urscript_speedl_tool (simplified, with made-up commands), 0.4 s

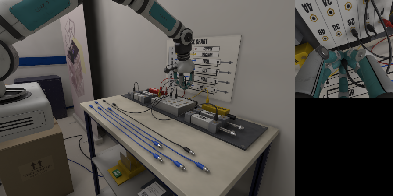R 197 190 807, 16 95 25, 50 -30 81, 8, tips 0 -13 144, 11 -4 145, 8 9 145, -8 9 144, -11 -4 146. Base. Camera 324, 0 30 95, 100 1 0

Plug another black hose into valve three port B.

speedl(in_tool([0.023, -0.054, 0.081, -0.27, 0.02, 0.01]), a=5)
rq_move(255)
set_thumb([0.000, 0.000, 0.000])
set_index([0.000, 0.000, 0.000])
set_middle([0.000, 0.000, 0.000])
set_ring([0.000, 0.000, 0.000])
set_little([0.000, 0.000, 0.000])
set_base([0.000, 0.000, 0.000])
